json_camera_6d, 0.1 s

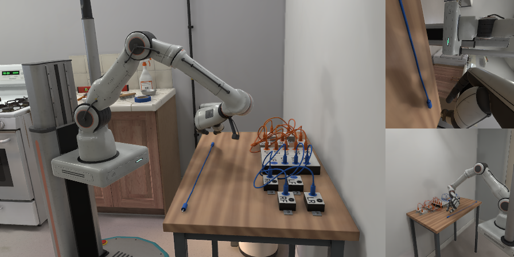R 79 14 1425, 17 33 93, -98 1 18, 7, tips 22 46 176, 22 86 178, 9 62 106, -14 57 94, -30 55 85. Base. Camera 1347, -6 -96 -28
{"arm": {"position": [0.079, 0.014, 1.425], "rotation": [-0.050, 0.942, -0.331, -0.984, 0.011, 0.178], "gripper": 0.007, "thumb": [0.022, 0.046, 0.176], "index": [0.022, 0.086, 0.178], "middle": [0.009, 0.062, 0.106], "ring": [-0.014, 0.057, 0.094], "little": [-0.030, 0.055, 0.085]}, "base": [0.000, 0.000, 0.000]}

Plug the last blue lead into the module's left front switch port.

{"arm": {"position": [0.082, 0.034, 1.434], "rotation": [-0.095, 0.953, -0.289, -0.979, -0.037, 0.199], "gripper": 0.007, "thumb": [0.022, 0.046, 0.176], "index": [0.021, 0.087, 0.178], "middle": [0.009, 0.062, 0.106], "ring": [-0.014, 0.057, 0.094], "little": [-0.030, 0.055, 0.085]}, "base": [0.000, 0.000, 0.000]}
